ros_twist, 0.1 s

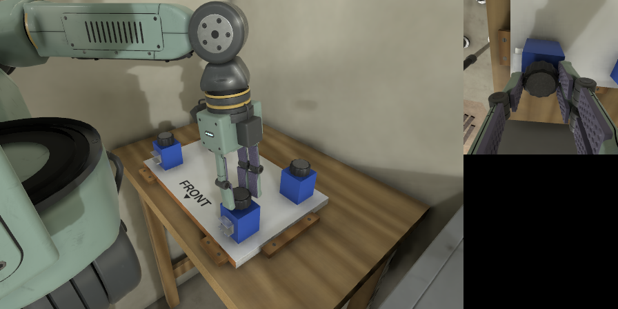R 494 11 109, -1 -13 -99, 99 -11 0, 38. Base. Camera 214 -207 410, 65 54 -54, 63 -78 -2

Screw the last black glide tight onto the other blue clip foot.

twist: {linear: {x: 0.001, y: 0.001, z: -0.015}, angular: {x: 0.09, y: 0.02, z: -0.26}}
gripper: {position: 0.029}
cmd_vel: {linear: {x: 0.000, y: 0.000}, angular: {z: 0.00}}
